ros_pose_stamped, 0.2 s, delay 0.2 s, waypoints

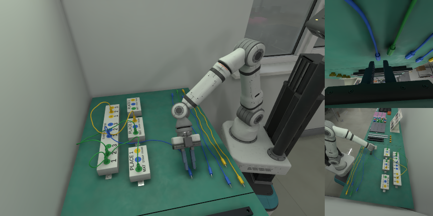R 412 396 834, -21 71 -67, -96 -27 1, 20. Base. Camera 471 822 1424, 9 -81 -59, -99 -10 -1
pose: {position: {x: 0.4121, y: 0.3956, z: 0.8339}, orientation: {x: -0.728, y: 0.554, z: 0.324, w: 0.241}}
gripper: {position: 0.0199}
base: {forward: 0.0000, left: 0.0000, turn_left: 0.000}

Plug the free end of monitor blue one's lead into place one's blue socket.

pose: {position: {x: 0.4140, y: 0.3952, z: 0.8276}, orientation: {x: -0.729, y: 0.553, z: 0.324, w: 0.240}}
